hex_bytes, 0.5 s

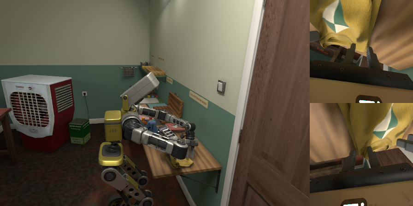R 142 763 1118, 32 91 -26, 87 -17 46, 32. L 268 770 1161, -2 91 -41, 93 17 33, 31. Base. Camera 1570, 1 31 95, 100 -3 0

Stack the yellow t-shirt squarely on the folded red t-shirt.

8837CC9287F681A7EEAED86F82D8F181D8187EFB11800800800
